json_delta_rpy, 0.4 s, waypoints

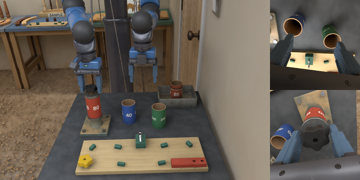R 615 -30 181, 0 0 -100, -10 -100 0, 57. L 565 169 195, 0 0 -100, 10 100 0, 80. Base. Camera 1460 193 640, -87 -6 -48, -4 100 -4

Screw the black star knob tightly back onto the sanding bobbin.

{"right": {"position": {"x": -1.0, "y": -0.6, "z": -0.4}, "grip": 0.37}, "left": {"position": {"x": 0.0, "y": 0.0, "z": -0.1}}, "base": {"forward": 0.0, "left": 0.1, "turn_left": 0.0}}
